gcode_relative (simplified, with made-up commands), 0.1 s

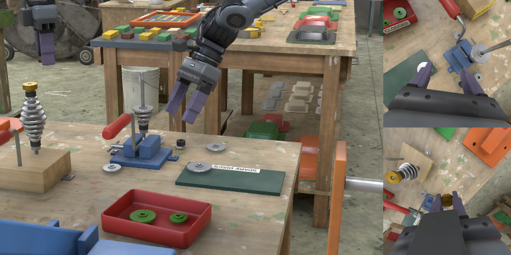R 346 -303 232, 0 0 -100, -73 -68 0, 27. L 328 10 121, 35 -35 -87, -71 -70 0, 70. Base. Camera 1508 345 513, -91 -24 -33, -25 97 0

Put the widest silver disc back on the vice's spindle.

T1 G91 G1 X0.0 Y0.0 Z0.0 A0.0 B0.0 C0.0 S0.0
T2 G91 G1 X12.0 Y12.7 Z-13.0
